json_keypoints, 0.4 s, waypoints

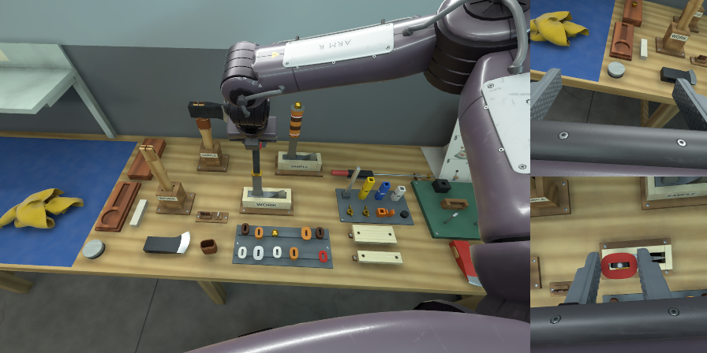R 593 -95 303, 45 -12 -89, -26 -96 0, 35. L 265 542 305, 88 -24 -42, -22 -97 10, 110. Base. Head -13 52. Camera 127 -14 760, 60 -14 -79, -22 -97 0
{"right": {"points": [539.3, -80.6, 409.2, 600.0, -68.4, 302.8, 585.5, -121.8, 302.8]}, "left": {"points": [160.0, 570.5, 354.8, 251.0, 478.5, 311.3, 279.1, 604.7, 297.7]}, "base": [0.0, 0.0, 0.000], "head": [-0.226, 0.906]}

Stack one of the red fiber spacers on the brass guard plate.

{"right": {"points": [538.8, -80.7, 355.7, 599.1, -71.3, 249.4, 585.9, -119.9, 249.5]}, "left": {"points": [159.5, 570.1, 355.0, 250.6, 478.2, 311.4, 278.7, 604.4, 298.0]}, "base": [-0.2, 0.0, 0.000], "head": [-0.216, 0.907]}
